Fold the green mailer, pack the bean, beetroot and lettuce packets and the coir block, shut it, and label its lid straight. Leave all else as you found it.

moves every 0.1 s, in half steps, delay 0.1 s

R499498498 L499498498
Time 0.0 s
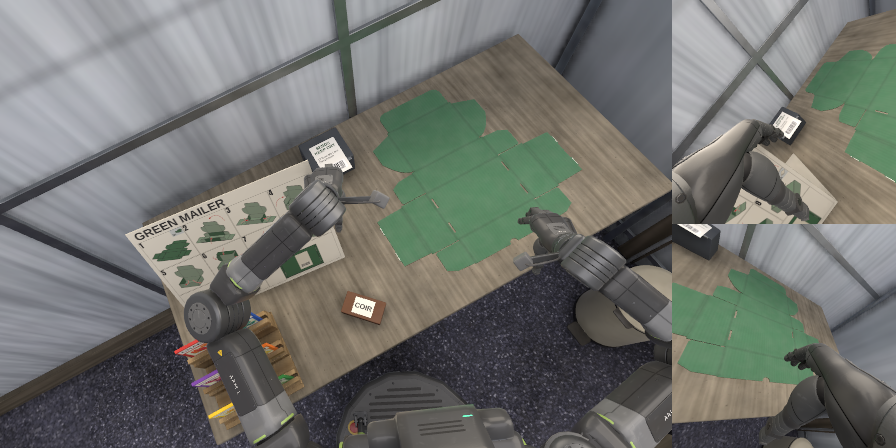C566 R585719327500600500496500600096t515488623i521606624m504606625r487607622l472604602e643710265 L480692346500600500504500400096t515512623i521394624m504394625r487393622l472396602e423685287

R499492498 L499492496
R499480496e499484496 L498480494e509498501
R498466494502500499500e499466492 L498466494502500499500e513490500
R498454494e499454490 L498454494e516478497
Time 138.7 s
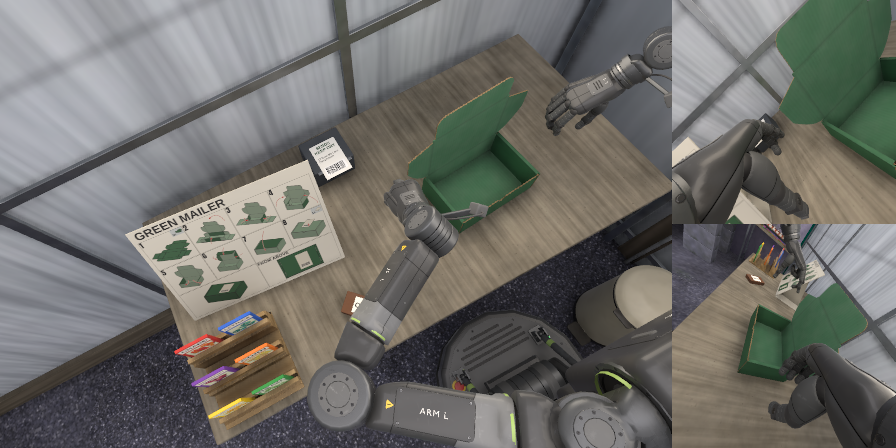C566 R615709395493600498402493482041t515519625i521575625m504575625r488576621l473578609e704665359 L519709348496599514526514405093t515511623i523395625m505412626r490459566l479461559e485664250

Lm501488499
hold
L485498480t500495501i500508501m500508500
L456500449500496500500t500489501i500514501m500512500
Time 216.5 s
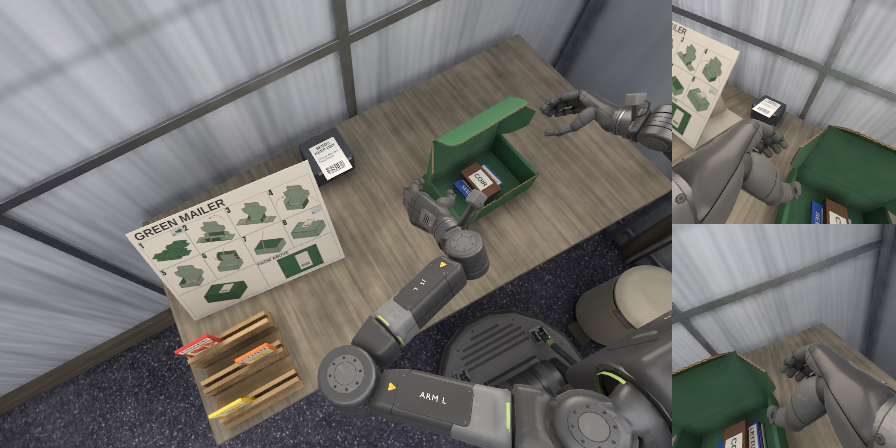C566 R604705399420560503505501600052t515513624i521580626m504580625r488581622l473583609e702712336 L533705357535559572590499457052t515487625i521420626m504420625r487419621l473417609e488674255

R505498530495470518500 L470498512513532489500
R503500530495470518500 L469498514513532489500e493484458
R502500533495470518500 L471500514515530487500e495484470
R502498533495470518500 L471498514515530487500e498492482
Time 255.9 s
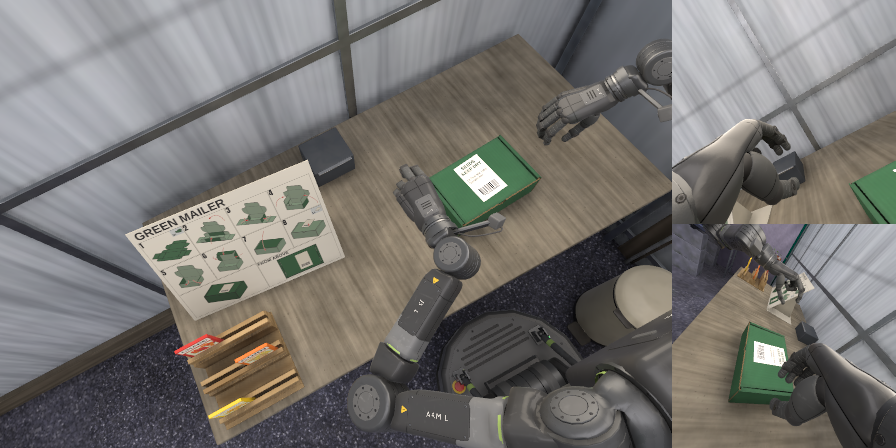C566 R608704387483598495402483490031t515523625i521570625m504570625r487570621l472573609e694694355 L522701358483575564538564434042t515481624i524425626m507424625r490460566l479461559e499703247

R548480527504518501500 L501496497
hold
R499500498
hold
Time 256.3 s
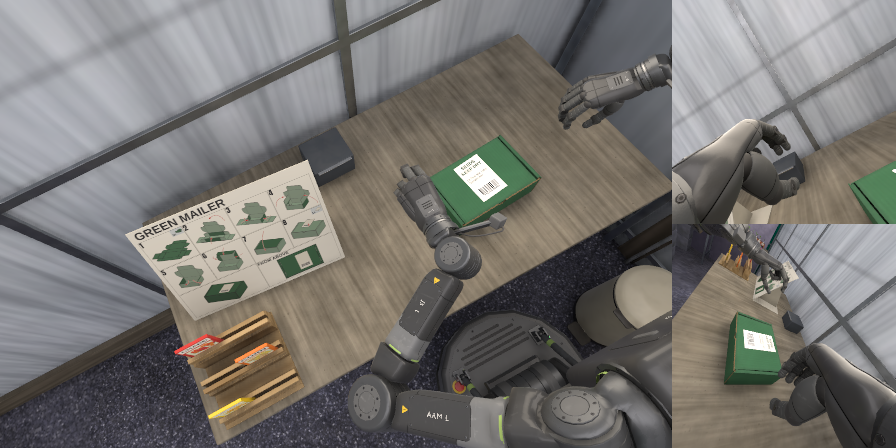C566 R616701392482598500402482500031t515523625i521570625m504570625r487570621l472573609e703691352 L523701358483575564538564434042t515481624i524425626m507424625r490460566l479461559e499703247

hold
hold
hold
hold
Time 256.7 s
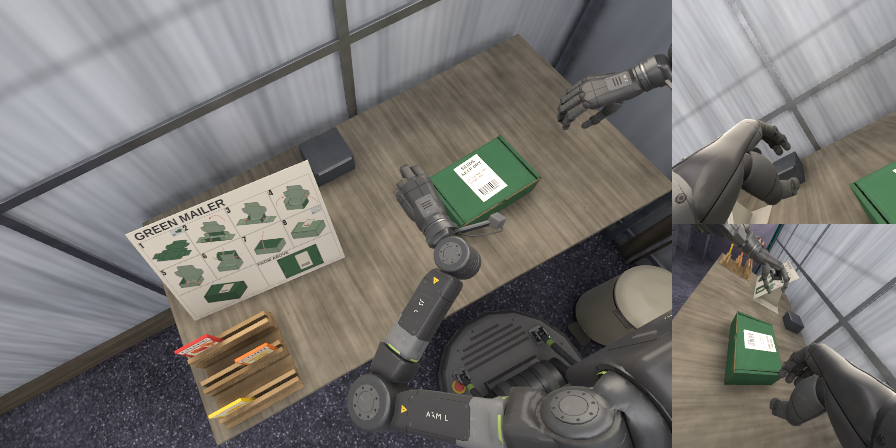C566 R616701391482598500402482500031t515523625i521570625m504570625r487570621l472573609e703691352 L522701358483575564538564434042t515481624i524425626m507424625r490460566l479461559e499703247

hold
hold
hold
hold
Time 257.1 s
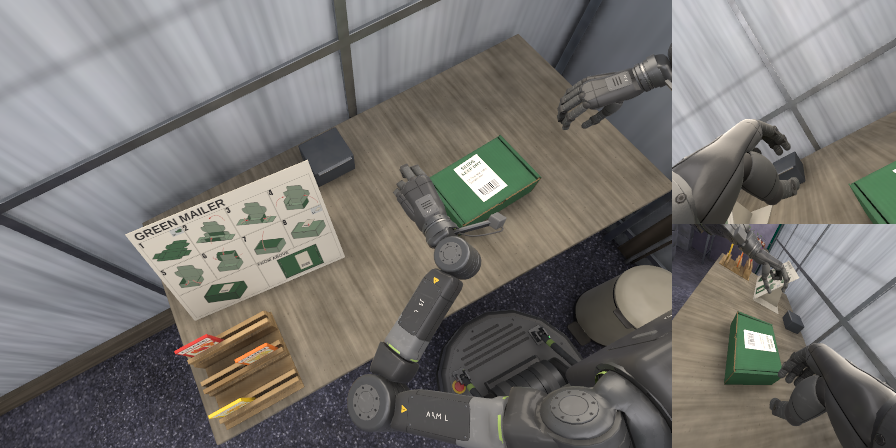C566 R616701391482598500402482500031t515523625i521570625m504570625r487570621l472573609e703691352 L522701358483575564538564434042t515481624i524425626m507424625r490460566l479461559e499703247

done
